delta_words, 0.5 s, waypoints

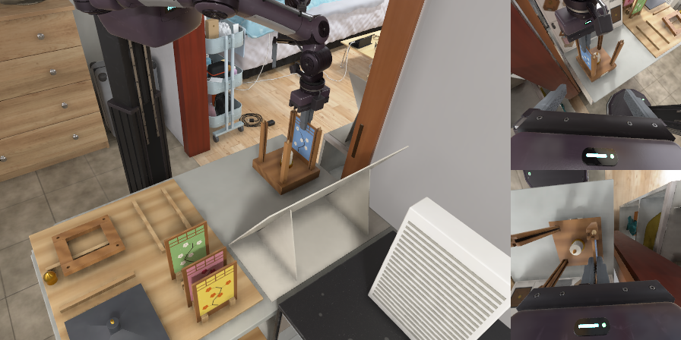R 180 648 927, 0 100 0, 82 0 57, 3. L 145 547 1110, -3 76 -64, -100 0 5, 110. Base. Camera 814, 3 67 74, 100 -4 0

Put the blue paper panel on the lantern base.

R down 1 near 1 tipleft 1 open 19 L right 0 B500500500
